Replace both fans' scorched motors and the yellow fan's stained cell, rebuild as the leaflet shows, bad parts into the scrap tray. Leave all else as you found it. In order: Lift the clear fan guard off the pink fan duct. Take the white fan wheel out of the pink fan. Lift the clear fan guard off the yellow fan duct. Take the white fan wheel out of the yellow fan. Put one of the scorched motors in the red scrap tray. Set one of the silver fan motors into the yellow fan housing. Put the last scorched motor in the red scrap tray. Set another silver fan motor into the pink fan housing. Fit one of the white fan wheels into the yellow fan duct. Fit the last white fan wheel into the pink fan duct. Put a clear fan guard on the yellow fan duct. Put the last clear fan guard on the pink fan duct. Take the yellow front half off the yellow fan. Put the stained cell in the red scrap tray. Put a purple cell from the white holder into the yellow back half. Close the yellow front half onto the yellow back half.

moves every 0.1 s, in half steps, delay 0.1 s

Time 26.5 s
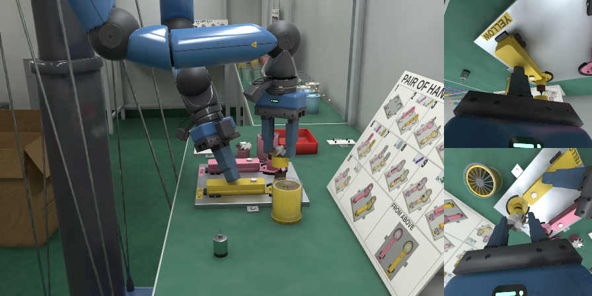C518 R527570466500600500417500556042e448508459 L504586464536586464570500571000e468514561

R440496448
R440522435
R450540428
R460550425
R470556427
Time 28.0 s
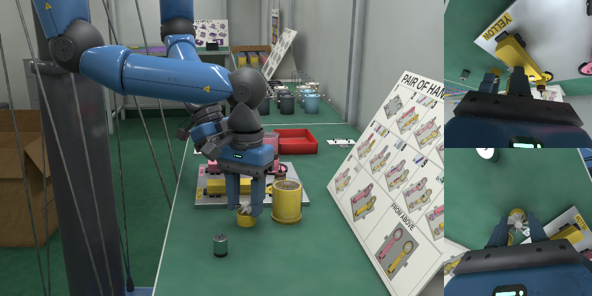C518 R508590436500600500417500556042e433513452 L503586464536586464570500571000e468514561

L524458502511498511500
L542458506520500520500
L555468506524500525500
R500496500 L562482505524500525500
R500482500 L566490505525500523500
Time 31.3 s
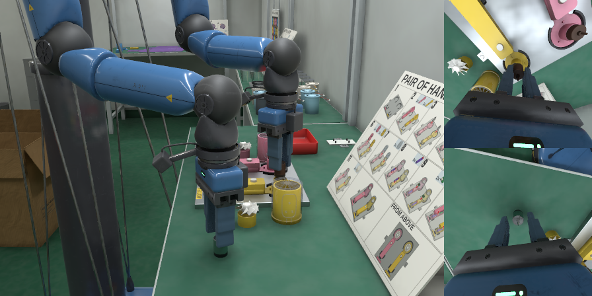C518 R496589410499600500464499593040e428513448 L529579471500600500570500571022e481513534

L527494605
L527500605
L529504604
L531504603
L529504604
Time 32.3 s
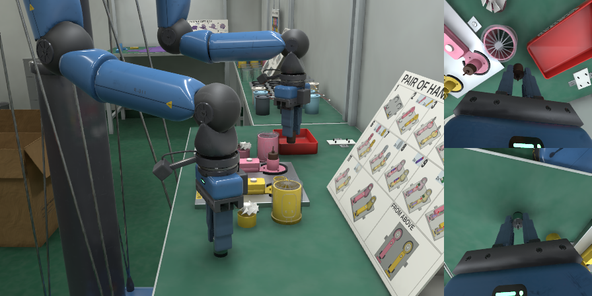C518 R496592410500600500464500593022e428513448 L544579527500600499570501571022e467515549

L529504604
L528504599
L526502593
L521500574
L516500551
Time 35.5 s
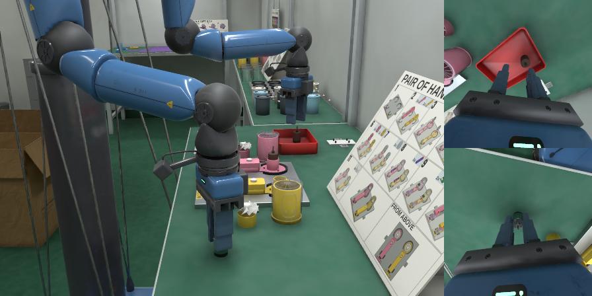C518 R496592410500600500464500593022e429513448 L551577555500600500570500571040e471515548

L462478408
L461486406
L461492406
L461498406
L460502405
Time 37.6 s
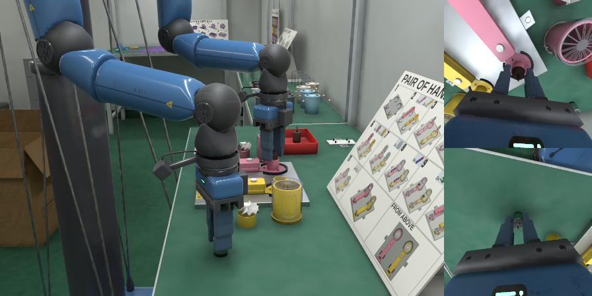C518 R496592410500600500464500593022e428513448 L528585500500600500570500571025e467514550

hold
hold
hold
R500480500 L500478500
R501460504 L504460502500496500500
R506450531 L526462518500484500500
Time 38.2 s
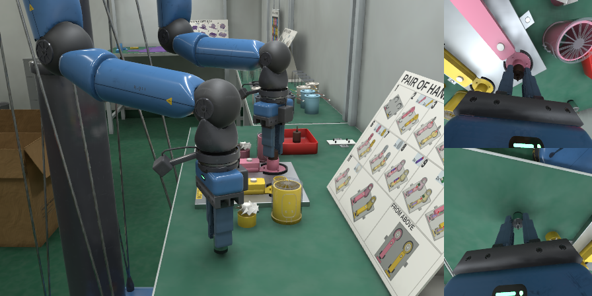C518 R497589410500600500464500593022e428513448 L528582500500600500570500572022e467514550

R513450560 L551474537500472500500
R522462579 L559488551500468500500
R531476587 L556498560502466499500
R536486590 L547502568502466499500
R541490587 L537502572500466500500
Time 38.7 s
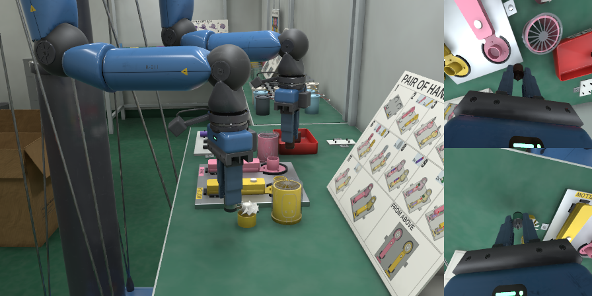C518 R503578431500600499464501593022e426514452 L542578514500600500545501589022e470515548

R544494584 L526502576500466500500
R546494583 L516504581502466499500
R550496582 L508506582503466500500
R556498580 L502506582503466500500
R558502576 L496504581502466499500
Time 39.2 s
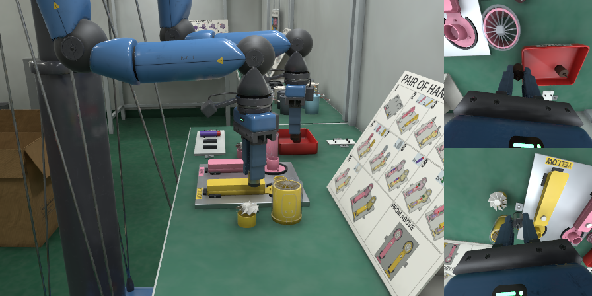C518 R515577452500600499464501593022e434512455 L546579534499600500517501599022e469515548

R559506571 L492504582500466500500
R549512554 L494504578500466500500
R533514533 L497502572503466500500
R515510516 L500500556503466500500
L501500537500470500500
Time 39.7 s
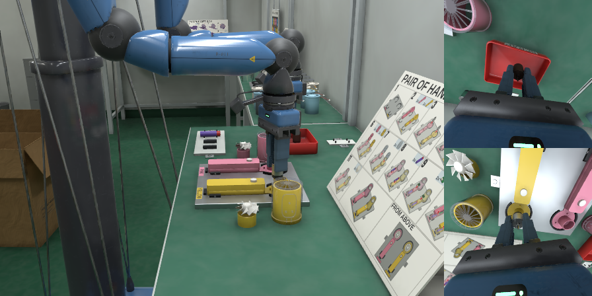C518 R527580467500600500464500593022e448508459 L545580555500600500484500599022e466514548

L502500519500482500500
hold
hold
R502500499
hold
hold
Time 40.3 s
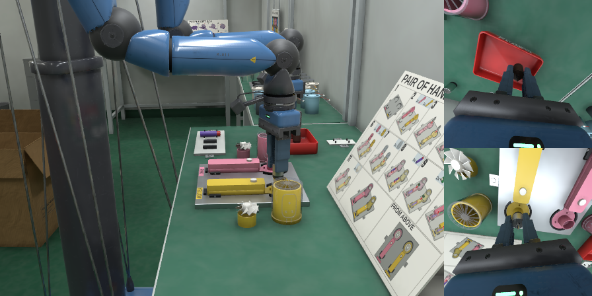C518 R527580467500600500464500593022e449508459 L545580558500600500473500596022e467515547

hold
R503498500
R508498501
hold
R503502500
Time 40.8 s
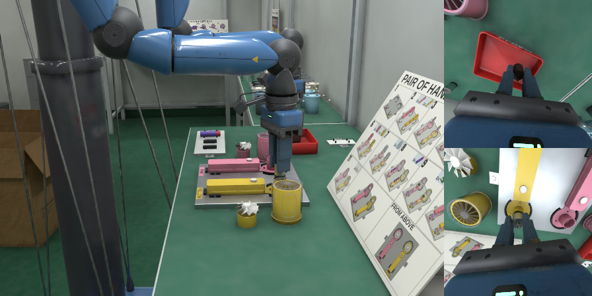C518 R529580467500600500464500593022e450507459 L545580558500600500473500596022e467515547

R500508500
R498510501
R497508500
hold
hold
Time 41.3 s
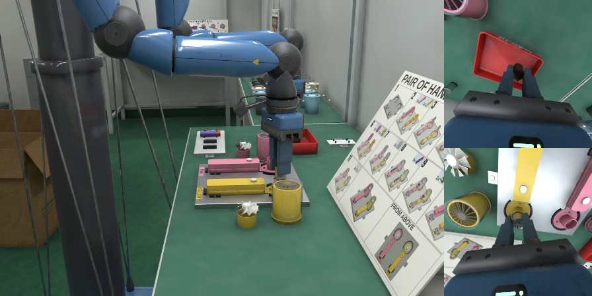C518 R529582467500600500464500593022e451507459 L545580558500600500473500596022e467515547

hold
R500508500 L500516500502498499500
R500516500 L500532500
R500516500 L500540500
R500512500 L500538500
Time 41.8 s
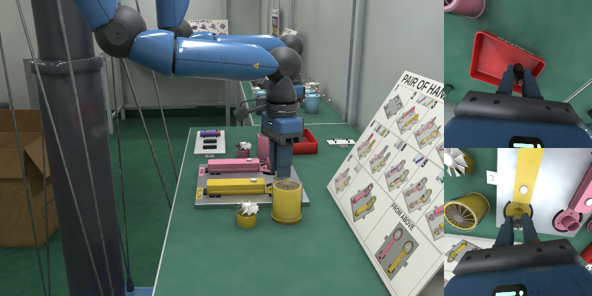C518 R529584467500600500464500593022e451507459 L546585558500600500473500596022e467515547

R500506500 L500528500
L500516500
hold
hold
R500500500500500500518 L500500500500500500512
L500500500
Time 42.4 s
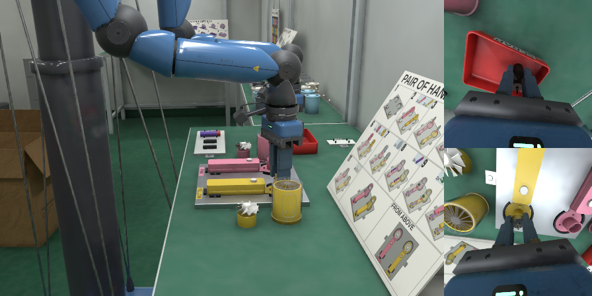C518 R529586467500600500464500593022e452506459 L546590558500600500473500596022e468515548

hold
hold
hold
hold
R500496500 L500496500
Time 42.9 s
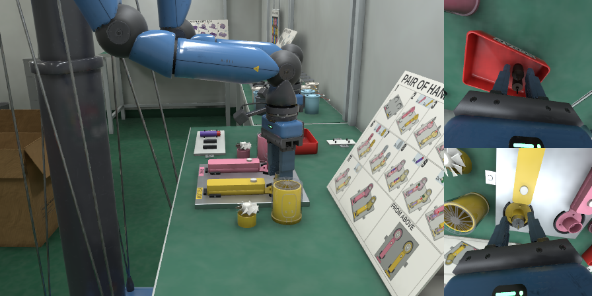C518 R529586467500600500464500593040e452506459 L546591558500600500473500596034e468515548

R500480500 L500480500
R499460496 L502462496500502500506
R495442474 L517442482500512500500
R491436449 L538434464500522500500
R489454423 L560454444500526500500
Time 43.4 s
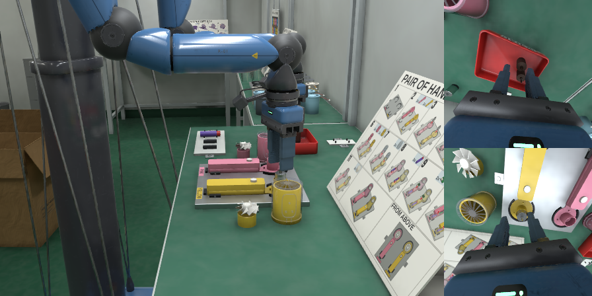C518 R528576463500600500464500593040e449508458 L548581556500600500479500598034e468515548

R489478403 L576484432500526500500
R487496394 L581504425498526501500
R489504393 L581512425498526501500
R488506399 L580516426500526500500
R488504409 L580516426499526498500
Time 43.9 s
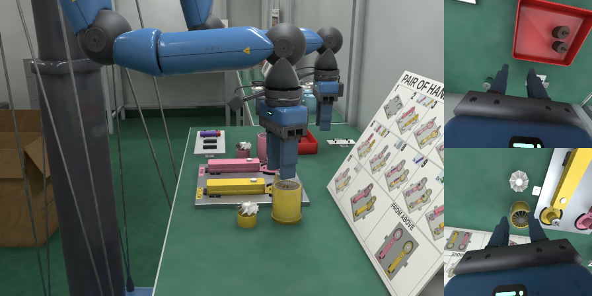C518 R525572436500600500464500593040e446509451 L569579537499600500504500600040e488513546

R488504429 L577512429499528498500
R492502450 L569508435500526500500
R496502475 L554504449500526500500
R500500493 L537500466499524498500
L518498484499516498500
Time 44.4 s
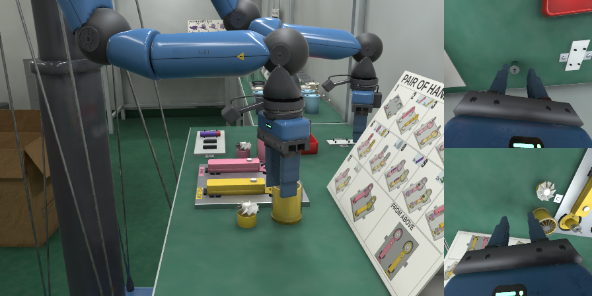C518 R523573422500600500464500593040e447508445 L587582520500600501529499596040e511504538

hold
L498498501
hold
hold
hold
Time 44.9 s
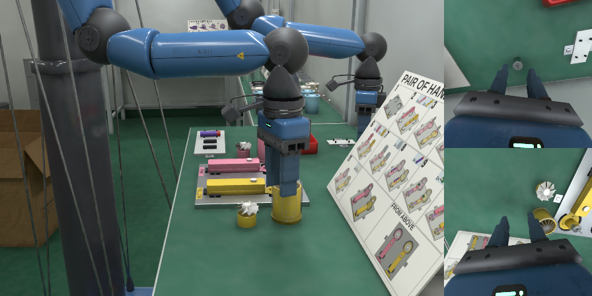C518 R523572422500600500464500593040e447508446 L589581518500600500533500594040e514503537

hold
hold
L498524501
L497548500
L499546498
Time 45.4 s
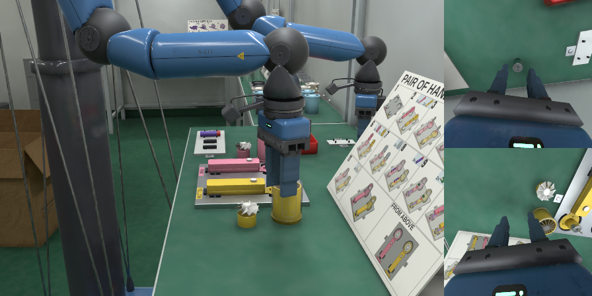C518 R523572422500600500464500593040e447508446 L589585519500600500533500594040e514502537

R500500500 L502532499
L500518500
L500504500
hold
L500498500498500501472
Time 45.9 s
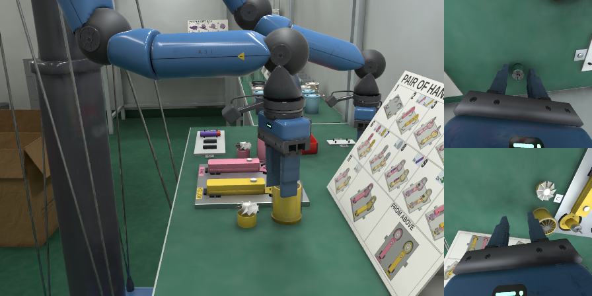C518 R523573422500600500464500593040e447508446 L589592518500600500533500594040e518500536

hold
L500500500
hold
hold
hold
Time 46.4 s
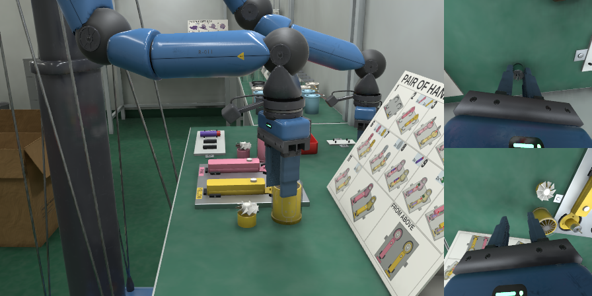C518 R523573422500600500464500593040e447508446 L589592518499600500533500594022e518500536

hold
hold
R500484500 L500482500
R500472500 L500462500
R498480501 L500446500
L498438501
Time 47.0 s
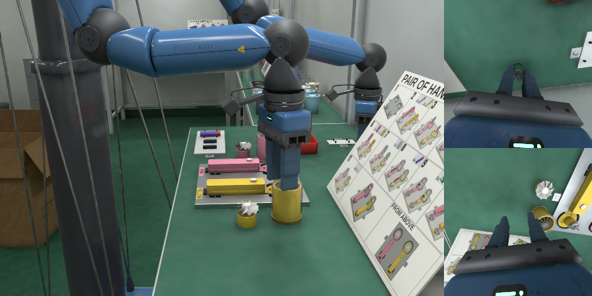C518 R523569422500600500464500593040e447508446 L589584518500600500533500594022e515502537

L498444501
L500458500
L500478500
hold
L500500500
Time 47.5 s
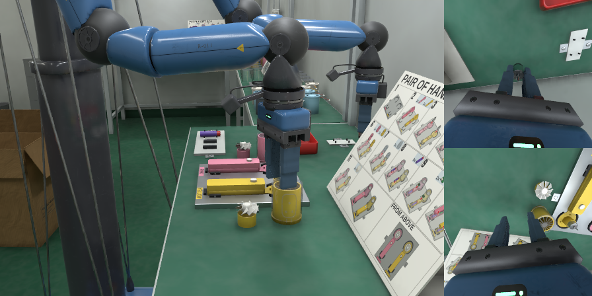C518 R523569422500600500464500593040e447508446 L589575518500600500533500594022e512503537

hold
B499499501
B497498508
B493496521
B489494537
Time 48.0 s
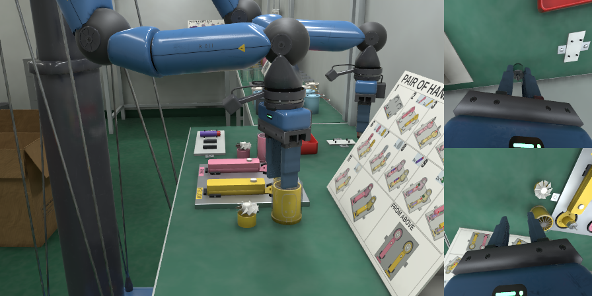C518 R524569423500600500463500593040e447508446 L588575521499600500531500595022e512503538

B484491550
R497496502500500500500 B481489560
B479488567
B478487570
B479487569
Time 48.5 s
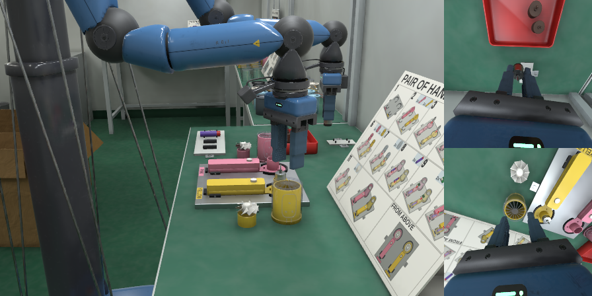C518 R529569447500600500444500583040e449508451 L571575556500600499510501599022e495503555

L500500497502500499500 B480488566
B482490559
L502500499 B485491548
B490494535
B494497521
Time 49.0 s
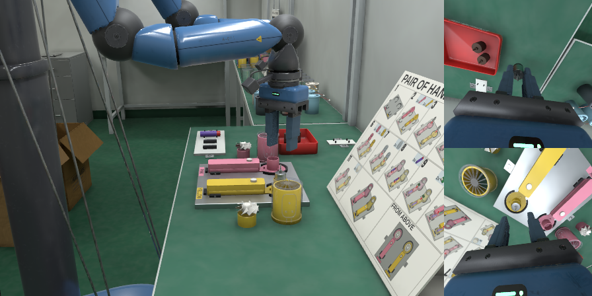C518 R529568472500600500426500567040e451508459 L544575587500600500487500599022e468504570

hold
hold
hold
hold
hold
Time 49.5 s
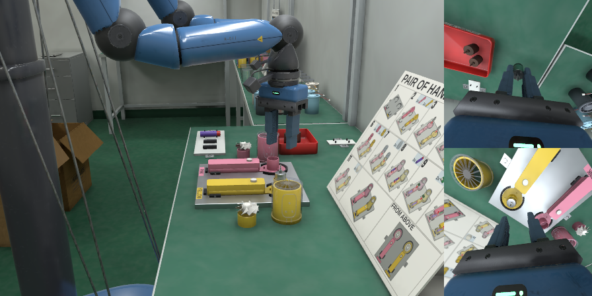C518 R530569473500600500425500567040e451508459 L544575589500600500486500599022e467504571

hold
R485500481500498500518 L492494473
R476504458500496500500 L489490443
R465506438500494500500 L486486415500498500500
R459504426500494500500 L482484401
